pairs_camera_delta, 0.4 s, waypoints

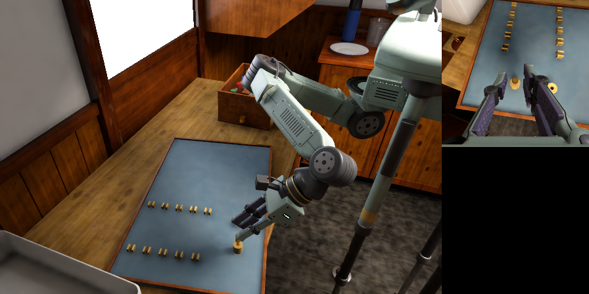R 52 183 711, -66 59 46, 3 -60 80, 26. Base. Camera 665, -1 -80 -59

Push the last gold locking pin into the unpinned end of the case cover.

position x=+1 y=+31 z=+23 rotation rx=-0.1 ry=+0.3 rz=+0.2 | base forward=+0 left=+0 turn_left=+0.0
